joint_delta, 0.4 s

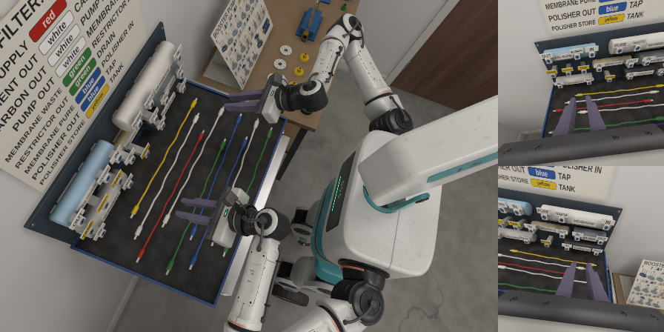R joints 103 50 -79 134 57 -92 -99, 503 -172 211, 81 0 -59, 0 -100 0, 24. L joints 103 49 -79 134 57 -93 -99, 505 169 211, 81 0 -59, 0 -100 0, 24. Torso joints 392. Base. Camera 357 338 1030, 4 -38 -92, -94 -33 10

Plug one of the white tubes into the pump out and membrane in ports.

R500493499497499497503500 L499504500502499502499500 B502500480
